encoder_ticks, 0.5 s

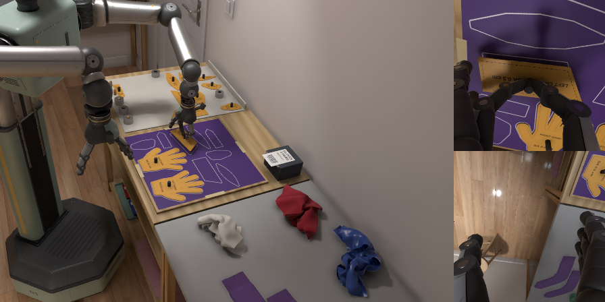R joints 138 47 -130 111 -78 28 85, 491 -302 339, -1 0 -100, 50 87 0, 126, tips 0 -75 145, 23 74 147, 0 74 147, -23 74 147. L joints 87 42 -113 94 -67 -2 -72, 514 266 51, -4 2 -100, 83 -55 -4, 8, tips 0 14 144, 23 -80 144, 0 -12 146, -23 -80 145. Torso joints 792. Base. Camera 1064 -1123 1197, -19 75 -63, 94 32 10
3615,2585,570,3305,1165,2366,3016,126,0,-75,145,23,74,147,0,74,147,-23,74,147,3042,2525,762,3112,1281,2021,1226,8,0,14,144,23,-80,144,0,-12,146,-23,-80,145,792,0,0,2048

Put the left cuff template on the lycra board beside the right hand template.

3615,2585,570,3305,1165,2366,3016,126,0,-75,145,23,74,147,0,74,147,-23,74,147,3022,2519,757,3096,1298,2012,1218,0,0,3,139,23,-80,145,0,6,137,-23,-80,145,792,0,0,2048
